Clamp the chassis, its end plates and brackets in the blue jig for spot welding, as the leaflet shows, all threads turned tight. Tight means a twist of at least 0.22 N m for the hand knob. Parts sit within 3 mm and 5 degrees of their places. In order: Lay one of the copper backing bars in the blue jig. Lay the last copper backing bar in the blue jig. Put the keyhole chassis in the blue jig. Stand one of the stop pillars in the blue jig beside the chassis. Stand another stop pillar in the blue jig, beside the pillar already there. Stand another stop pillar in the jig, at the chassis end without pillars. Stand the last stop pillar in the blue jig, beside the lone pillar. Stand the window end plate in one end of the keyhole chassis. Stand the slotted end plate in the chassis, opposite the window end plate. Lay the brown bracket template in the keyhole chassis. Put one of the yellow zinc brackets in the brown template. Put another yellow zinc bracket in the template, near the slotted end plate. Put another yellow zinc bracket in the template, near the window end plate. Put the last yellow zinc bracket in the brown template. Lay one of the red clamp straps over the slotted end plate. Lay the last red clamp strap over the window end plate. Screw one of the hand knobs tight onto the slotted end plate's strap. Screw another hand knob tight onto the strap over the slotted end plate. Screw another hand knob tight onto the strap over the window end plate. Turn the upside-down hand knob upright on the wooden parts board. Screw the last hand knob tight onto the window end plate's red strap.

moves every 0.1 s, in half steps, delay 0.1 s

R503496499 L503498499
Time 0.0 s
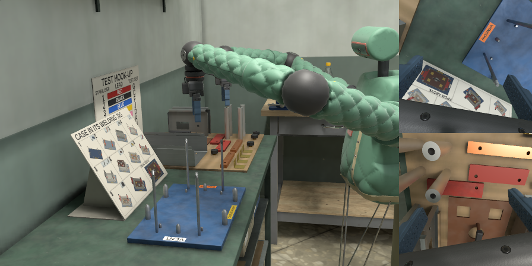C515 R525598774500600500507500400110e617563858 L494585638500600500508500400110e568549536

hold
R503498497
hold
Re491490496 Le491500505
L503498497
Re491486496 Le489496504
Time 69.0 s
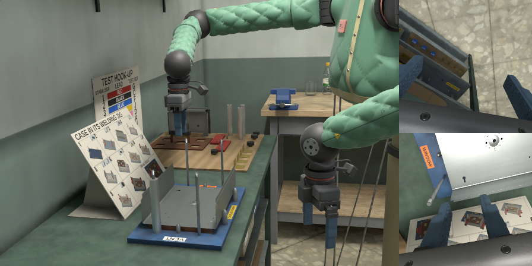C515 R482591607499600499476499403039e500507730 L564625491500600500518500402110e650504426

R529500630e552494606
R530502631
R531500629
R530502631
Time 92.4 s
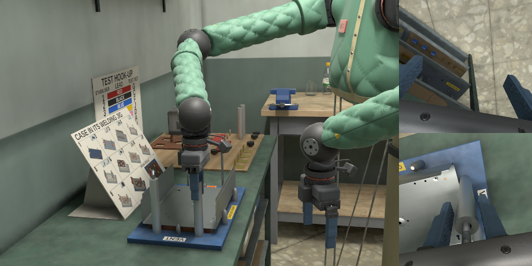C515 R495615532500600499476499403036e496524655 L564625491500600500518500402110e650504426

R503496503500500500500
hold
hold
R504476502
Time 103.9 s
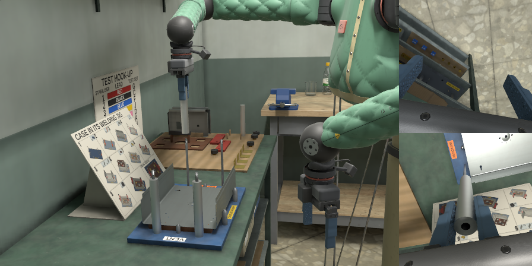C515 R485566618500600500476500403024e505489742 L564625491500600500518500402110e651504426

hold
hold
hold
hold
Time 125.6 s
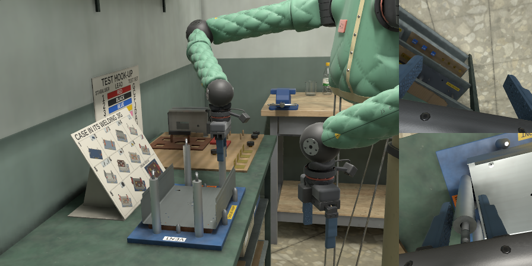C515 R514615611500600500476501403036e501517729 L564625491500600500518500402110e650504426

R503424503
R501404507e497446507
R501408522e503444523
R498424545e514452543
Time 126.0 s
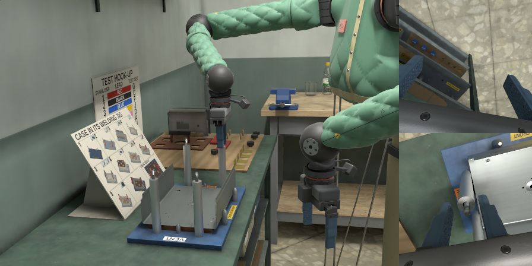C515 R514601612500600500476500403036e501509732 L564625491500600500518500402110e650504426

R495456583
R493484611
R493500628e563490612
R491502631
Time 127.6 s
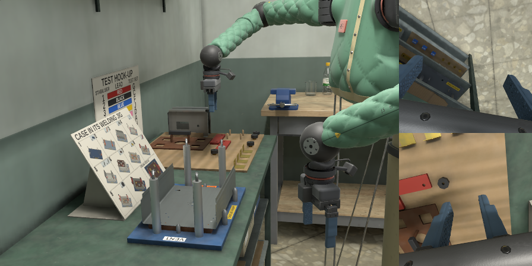C515 R509593709500600500476500403036e579500807 L564624492500600500518500402110e650504426

R491502631
R492502629
R492502629e576504516
R492500629e571510511
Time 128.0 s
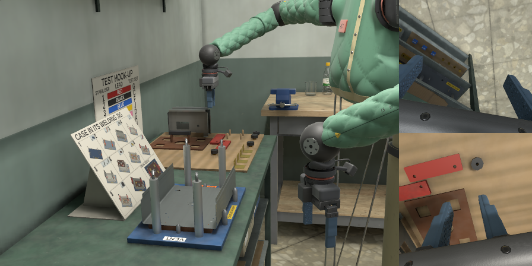C515 R508594736500600500475500403036e600500813 L564624492500600500518500402110e650504426

R491500631e563510510
R492500629e549498508
R493502632500500500500e540498504
R492502629e532500503
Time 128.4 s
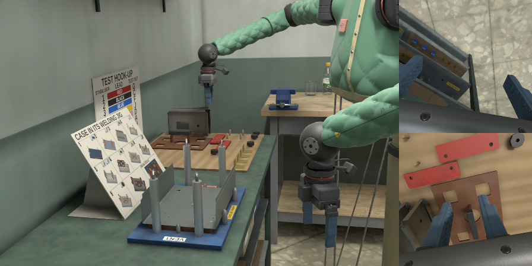C515 R506595764500600500475500403036e615501815 L564624492500600500518500402110e650504426

R491500627e530506502
R492502619
R493510602
R497522573
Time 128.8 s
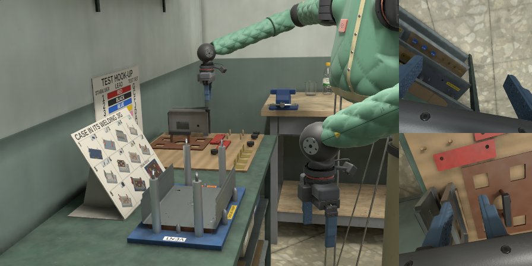C515 R505596790500600499475499403036e623502816 L564624492500600500518500402110e649504426

R499530539
R501534513
R503520499
hold
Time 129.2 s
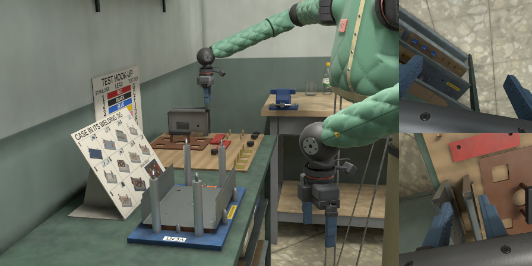C515 R504602801500600500475500403036e621501816 L564624492500600500518500402110e649504426

hold
R503496499
hold
hold
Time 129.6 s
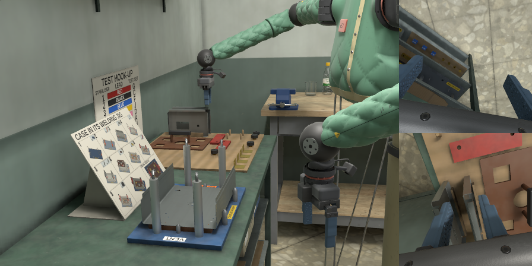C515 R505603801500600500475500403036e621501816 L564624492500600500518500402110e649504426

R502496496
R501496494
hold
R504496495
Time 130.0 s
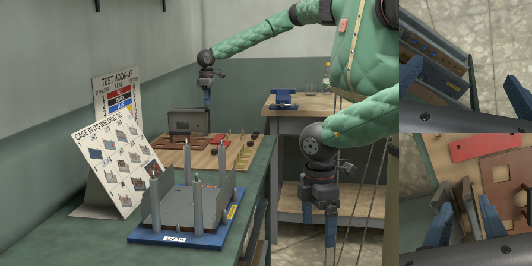C515 R504604800500600500475500403036e621501816 L564624492500600500518500402110e649504426

hold
hold
R486500503
R466506507
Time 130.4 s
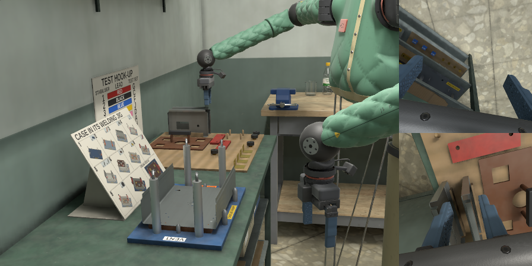C515 R505604800500600500475500403036e621501816 L564624492500600500518500402110e649504426

R445512511
R431516514
R419520515
R421526516501498503500
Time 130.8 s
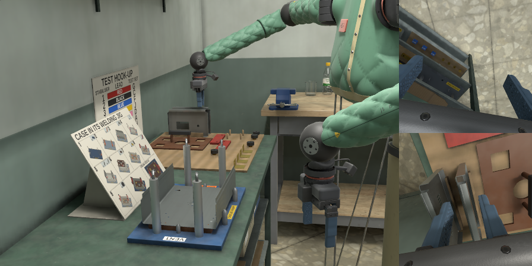C515 R494607803501600500475500403036e609500815 L564624492500600500518500402110e649504426

R440540513
R460552511
R481548505
R496536500
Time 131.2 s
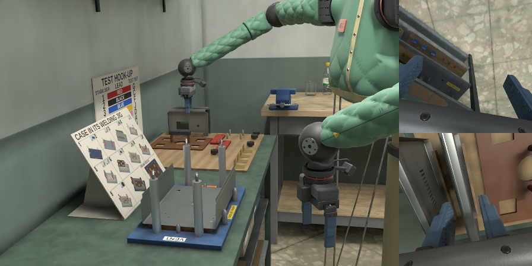C515 R481614806500600500476500403036e592501812 L564624492500600500518500402110e650504426

R502516501
R503502499500500500500
hold
R502496496500500500464
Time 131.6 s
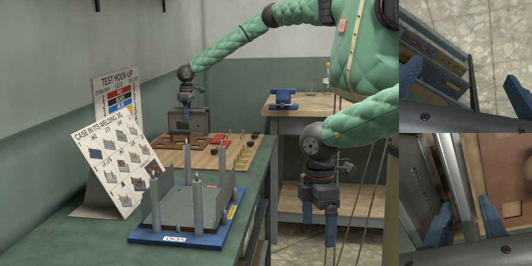C515 R479621807500600500476500403036e589501811 L564624492500600500518500402110e650504426

R501496498
R503496499
hold
hold
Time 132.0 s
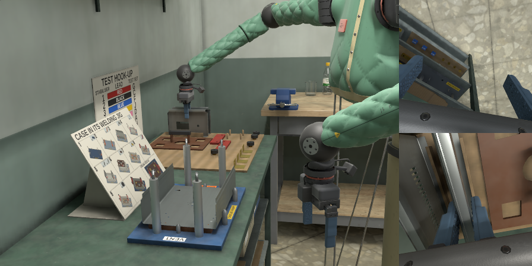C515 R479621807500600500476500403015e588501811 L564624492500600500518500402110e650504426

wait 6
R503494497
hold
hold
R503494499
R503492499
R503474499
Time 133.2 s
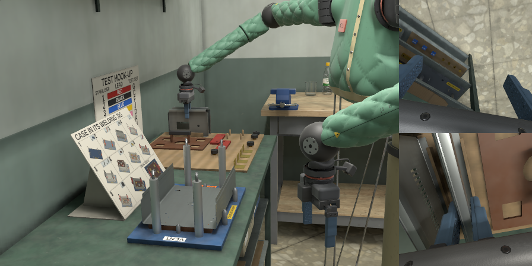C515 R479621807500600500476500403015e589501811 L564624492500600500518500402110e650504426

R502452494
R503430482
R508422462
R512426427
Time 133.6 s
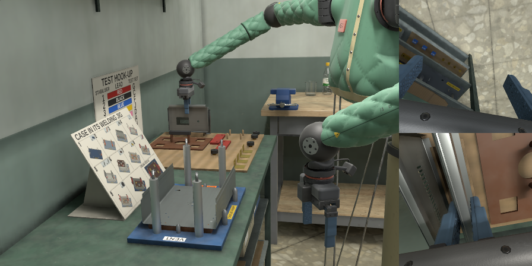C515 R479613805500600500476500403015e593501812 L564624492500600500518500402110e650504426

R515442395
R518454379
R516458372
R517462370
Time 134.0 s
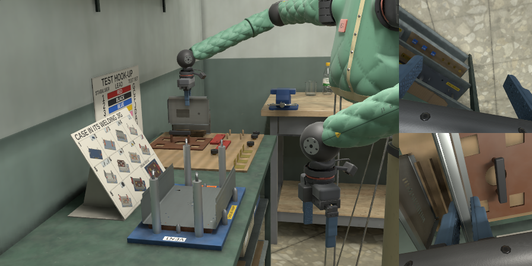C515 R481601786500600500476500403015e596499813 L564624492500600500518500402110e650504426

R518466368
R519468371500500500500
R520470374
R519468366
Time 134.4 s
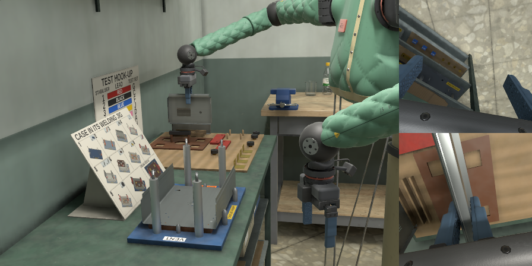C515 R484594760500600500476500403015e592499812 L564624492500600500518500402110e650504426

R520470369e433490478 Le490502498
R519470366e422486475
R518468364e416484468
R519468360e408486460
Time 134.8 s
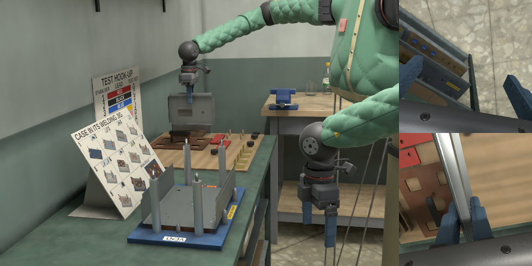C515 R486589734500600500476500403015e582498809 L564624492500600500518500402110e650504426

R518470373
R519470371
R519470371e402486444
R518472373e396482433
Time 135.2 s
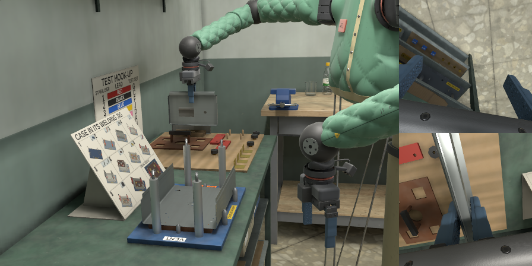C515 R489583705500600501476501403015e565496801 L564625491500600500518500402110e650504426

R517472375e398480429
R518470373
R519468371
R518472373e399486406
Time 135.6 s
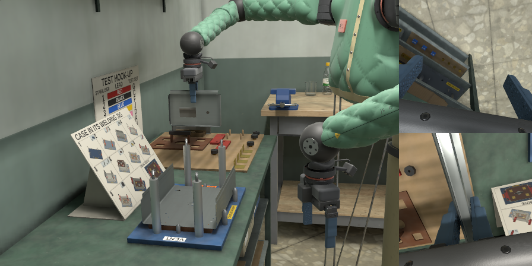C515 R491579681500600501476501403015e544492788 L564625491500600500518500402110e650504426

R518472373e401486396
R518470373e405484391 Le487500499
R520470374e412484387
R517468375e418482384
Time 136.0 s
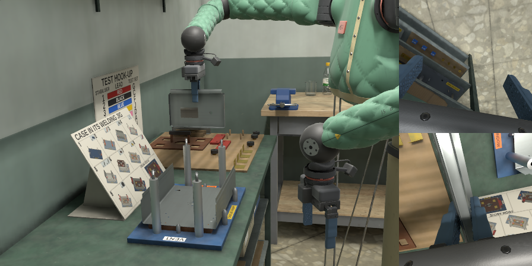C515 R494573650500600501476501403015e524489770 L564625491500600500518500402110e651505426

R518474377e424490378
R518472377500500500500e431490378
R516476387e441492380
R513498410e454506404
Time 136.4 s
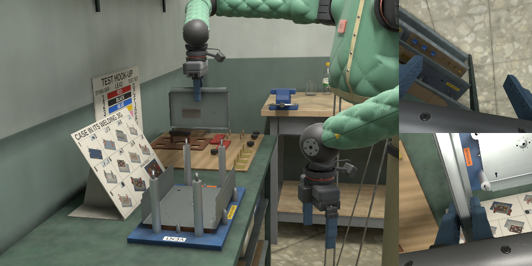C515 R497567623500600501476501403015e508485746 L564625491500600500518500402110e650504426

R510524437e467518425
R506554472
R503568493
R503576503
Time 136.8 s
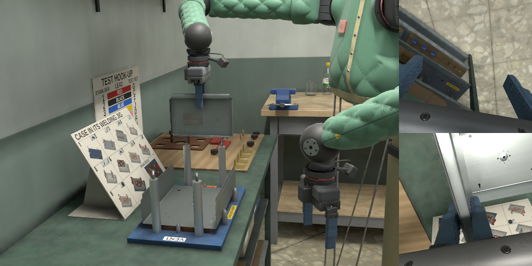C515 R498572608500600502476502403015e501487731 L564625491500600500518500402110e650504426

R502576505e491546481
R503562503e493536482
R502544501e494524484
R504524502
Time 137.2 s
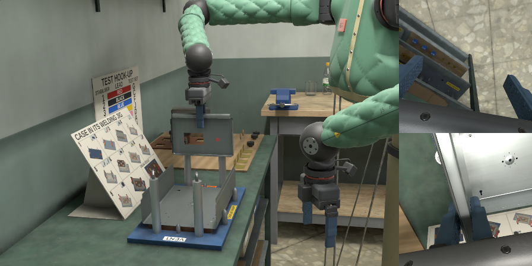C515 R498588608500600501476501403015e500496729 L564624491500600500518500402110e650504426

hold
hold
hold
hold
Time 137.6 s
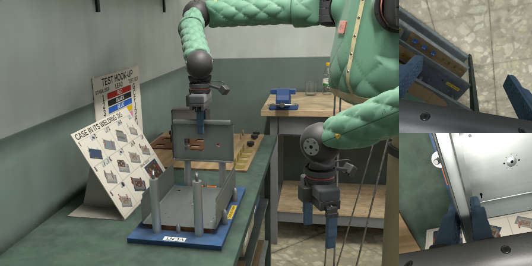C515 R498591608500600501476501403015e499497728 L564625491500600500518500402110e651505426

R501498503
R500498504
R499500506
hold
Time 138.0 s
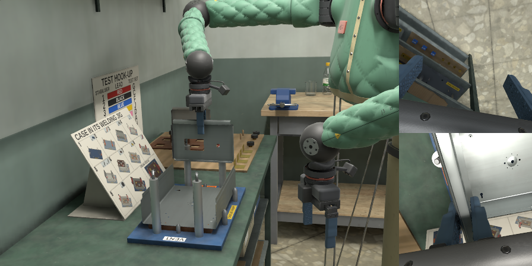C515 R498591608500600501476501403015e499498729 L564625491500600500518500402110e651505426

hold
hold
R503498503
R502502505
R502506505
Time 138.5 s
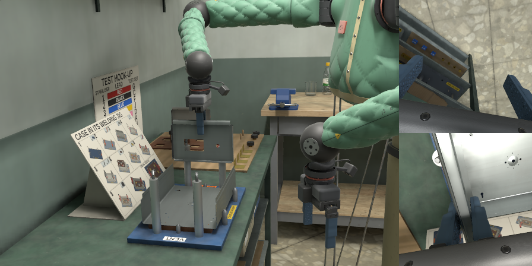C515 R498592609500600501476501403015e500498729 L564625491500600500518500402110e651505426

R502508505
R503508503
R503508503
R501508503
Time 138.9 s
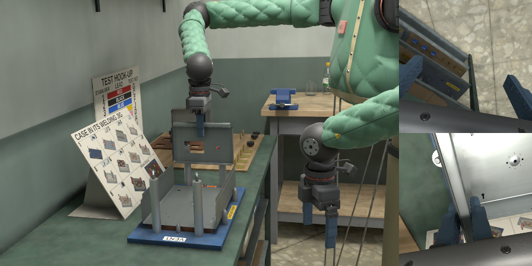C515 R498594609500600501476501403015e500499729 L564625491500600500518500402110e651505426

R501508503
R501508503
R503508503
R503508503
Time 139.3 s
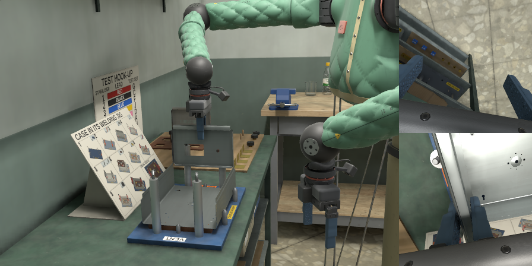C515 R498596609500600501476501403015e500501729 L564625491500600500518500402110e651505426

R503508503
R501506503
R502506501
R502504501
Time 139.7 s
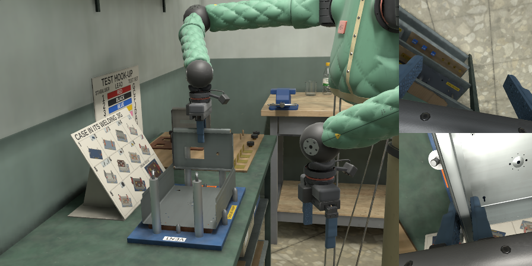C515 R498599609500600501476501403015e500502729 L564625491500600500518500402110e651505426

hold
R503498503
hold
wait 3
R501494503
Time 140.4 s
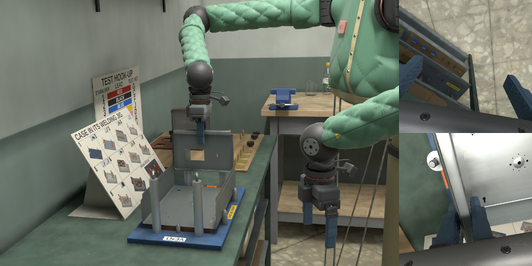C515 R498600609500600501476501403015e499503728 L564625491500600500518500402110e651505426

hold
hold
R504496502
hold
R503498503
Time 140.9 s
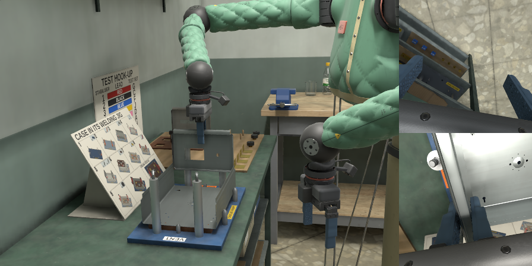C515 R498600609500600501476501403015e500503728 L564625491500600500518500402110e651505426

R503512503
R503530503e497518488
R501546503e496528483
R501550503e497534481
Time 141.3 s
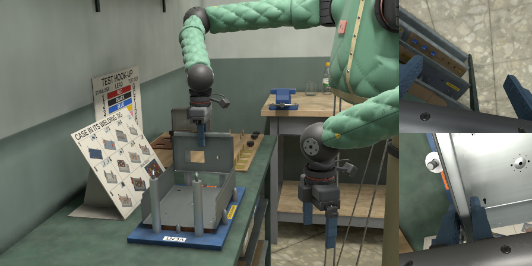C515 R498603609500600501476501403015e499504728 L564625491500600500518500402110e651504426

R502546505e498534484
R504534506e498524488
R504522506e499516493
R502512505e498514488
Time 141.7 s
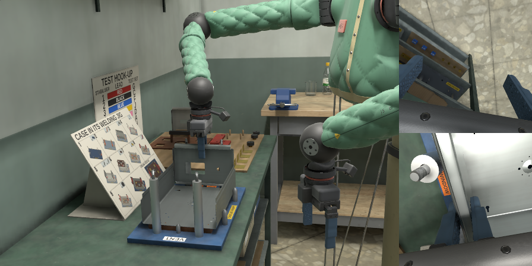C515 R498612610500600501476501403015e499510727 L564625491500600500518500402110e650504426

R503504503e498508490
Re498506490
hold
R501498503
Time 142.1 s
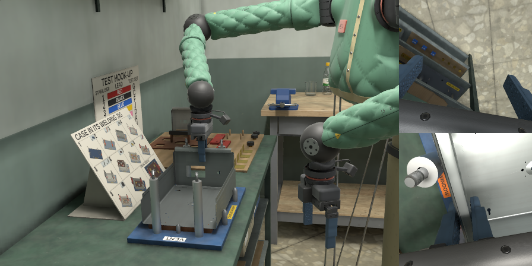C515 R499615610500600501476501403015e499511726 L564625491500600500518500402110e650504426

hold
hold
R501498503500498500512
hold
hold
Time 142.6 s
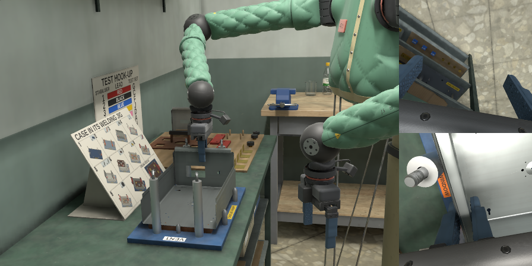C515 R498615610500600501477501403015e499511726 L564625491500600500518500402110e650504426

hold
hold
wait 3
R503478503
R503456503
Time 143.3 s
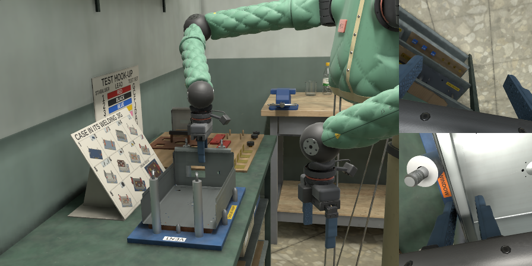C515 R498615610500600501477501403027e499511726 L564625491500600500518500402110e650504426

R501428507e499460508
R502418516e502454516
R502430545e513458545
R504454576e526474570
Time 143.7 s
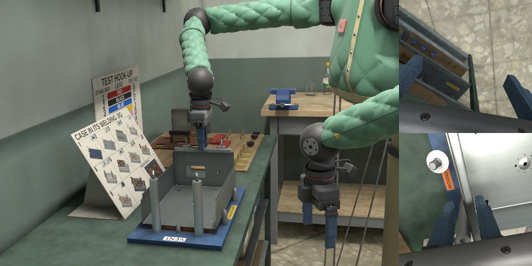C515 R498603611500600501477501403027e500504730 L564625491500600500518500402110e650504426

R505478605e540486594
R503492623500502500503e552494606
R504498631e561494610
R504498632e569494608
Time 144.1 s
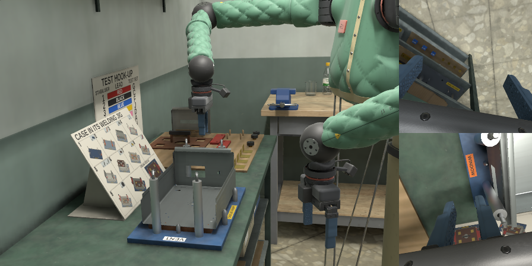C515 R499597631500600501476501403027e510499749 L564625491500600500518500402110e650504426

R503498628e573492604
R504498626e579494600
R504494626e587496597
R504498631e594498595
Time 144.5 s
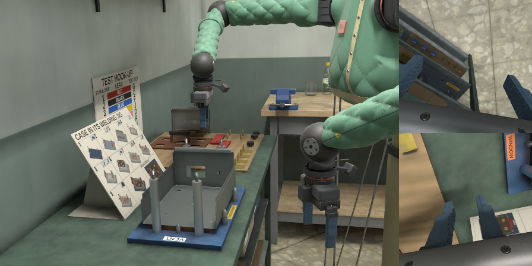C515 R501596657500600501476500403030e527497773 L564624491500600500518500402110e651504426

R505498629e597500588
R504498632e602502581
R504498631e604500576
R505498629
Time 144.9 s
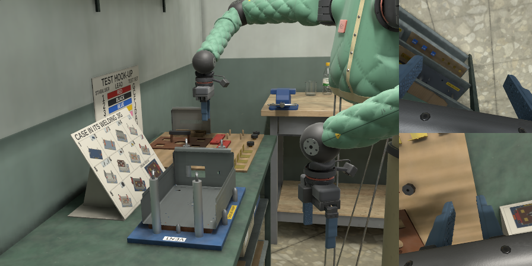C515 R502596685500600501476501403030e550497793 L564625491500600500518500402110e650504426

R504498631500500500500
R502498625
R504498626
R504498631
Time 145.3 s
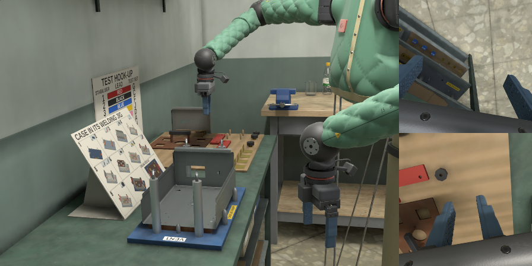C515 R503596708500600500476500403030e575499806 L564624492500600500518500402110e650504426

R504496626
R503496630500502500503
R504498626e582508518
R504498626e575514513
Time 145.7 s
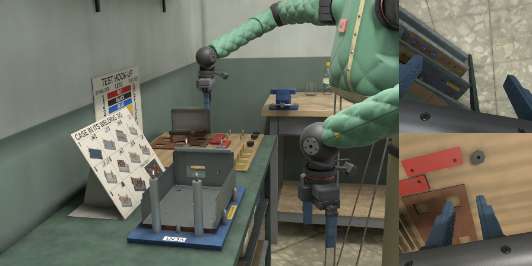C515 R504596739500600500476500403032e598500813 L564624492500600500518500402110e650504426

R503496628
R505496624
R505498629
R503496623e542506503
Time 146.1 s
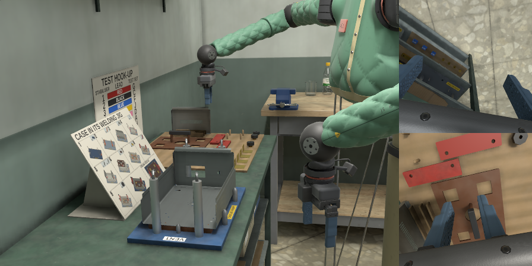C515 R506596766500600499475500403033e616502815 L564624492500600500518500402110e650504426

R504496626e540510502
R505496624e528506501
R506496627e522502501
R504498615502500501503e515504500
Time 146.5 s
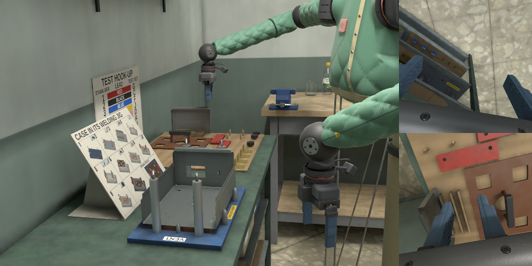C515 R507596792500600499475499403033e626504816 L564624492500600500518500402110e650504426

R502506595
R505520570
R503530534
R502532512
